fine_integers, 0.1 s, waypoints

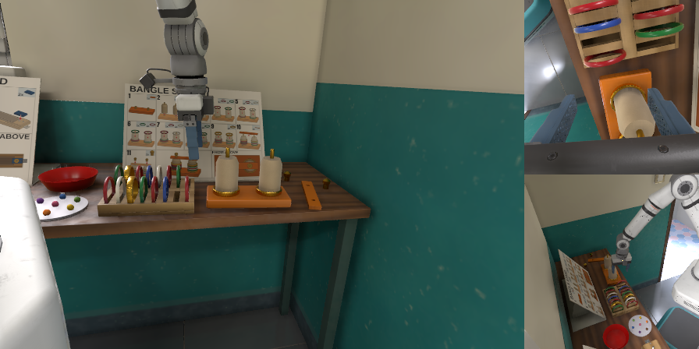R 471 274 148, 10 3 -99, 57 82 8, 77. Base. Camera 164 -291 302, 64 70 -32, 75 -66 7
47110,27357,14784,9125,29126,853,7711,0,0,0

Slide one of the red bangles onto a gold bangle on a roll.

45411,28395,11307,7526,27940,-703,7711,-14,1,-1
